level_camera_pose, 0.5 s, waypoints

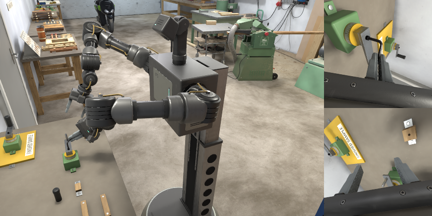R -461 634 1063, -45 87 -21, 85 49 18, 70. L -428 675 898, -87 49 0, -49 -87 10, 4. Base. Camera 807, 0 50 87, 100 0 0
R385658516455587479585549518070 L393669475413549500451413510004 B500500500

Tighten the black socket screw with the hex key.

L395670474415550518453414520000
